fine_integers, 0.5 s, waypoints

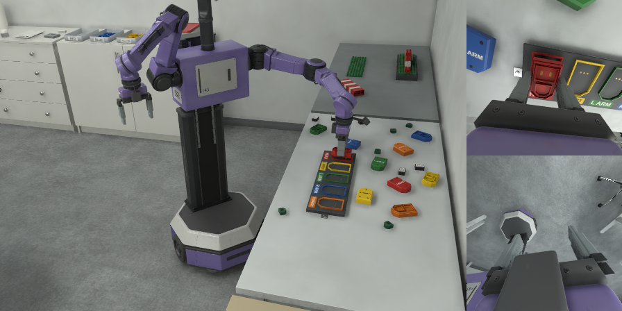R 372 -444 1068, 0 0 -100, 0 -100 0, 94. L 634 322 831, 0 0 -100, 71 -70 0, 51. Base. Camera 1994 -821 1778, -79 37 -48, 45 89 -5
37239,-44424,106847,31409,17,7,9400,63436,32197,83093,28962,12061,8,5084,0,0,0

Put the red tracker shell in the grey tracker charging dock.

37236,-44428,106848,31413,16,9,9400,63541,32376,82267,28957,12053,20,4092,1,0,-6
